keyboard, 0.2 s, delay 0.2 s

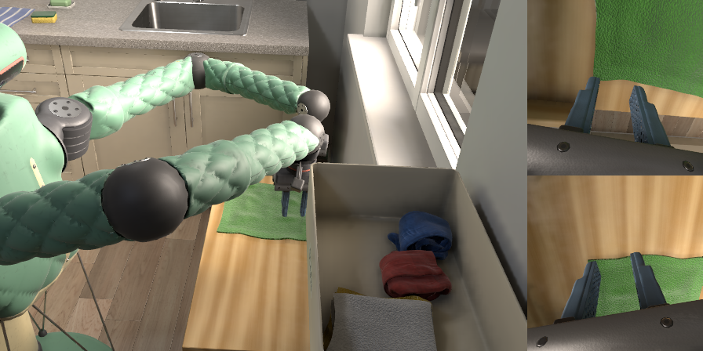R 92 791 1020, -5 100 0, -99 -5 -10, 33. L 134 862 1296, -7 100 1, -99 -7 12, 33. Camera 933, 1 56 83, 100 -3 0

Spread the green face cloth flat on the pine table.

R> d13 f20 w20 e1
